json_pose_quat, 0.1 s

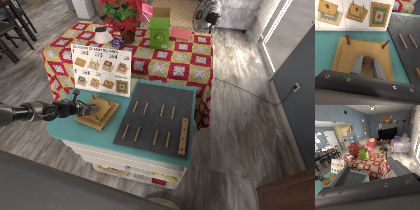R 465 -424 1402, 86 50 -7, 51 -86 6, 110. L 550 536 868, 69 -23 -68, -28 -96 4, 26. Base. Camera 122 20 1585, 59 17 -79, 27 -96 0
{"right": {"position": [0.465, -0.424, 1.402], "rotation": [0.158, -0.699, -0.213, -0.664], "gripper": 0.110}, "left": {"position": [0.550, 0.536, 0.868], "rotation": [0.073, 0.909, -0.124, 0.391], "gripper": 0.026}, "base": [0.000, 0.000, 0.000]}

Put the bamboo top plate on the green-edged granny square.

{"right": {"position": [0.466, -0.424, 1.402]}, "left": {"position": [0.550, 0.536, 0.867], "rotation": [0.073, 0.910, -0.124, 0.390], "gripper": 0.050}}
